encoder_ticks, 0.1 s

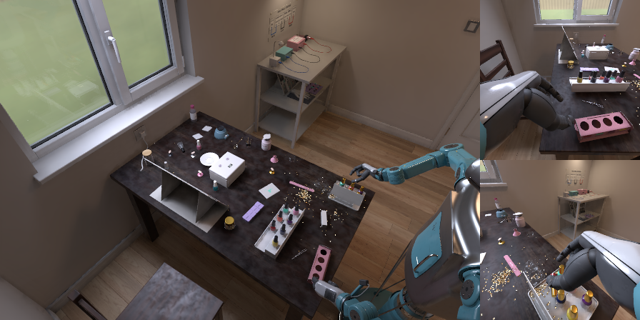R joints -6 68 -23 128 -3 -68 143, 429 -389 915, 60 24 -76, 38 -93 0, 21, tips 15 21 124, 16 72 125, 6 43 74. L joints 9 68 -30 123 40 -32 76, 431 231 937, 11 -63 -77, -99 -17 0, 21, tips 15 -22 124, 15 -72 125, 6 -43 74. Torso joints 356. Base. Camera 522 787 2058, 31 -64 -71, -90 -44 0
1982,2821,1782,3499,2014,1270,3671,21,15,21,124,16,72,125,6,43,74,2151,2817,1705,3450,2499,1682,2917,21,15,-22,124,15,-72,125,6,-43,74,356,0,0,2048

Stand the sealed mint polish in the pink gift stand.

1912,2878,1835,3440,2026,1343,3737,21,16,22,124,16,72,125,6,43,74,2152,2817,1705,3450,2499,1681,2917,21,15,-21,124,15,-73,125,6,-43,74,356,0,0,2048
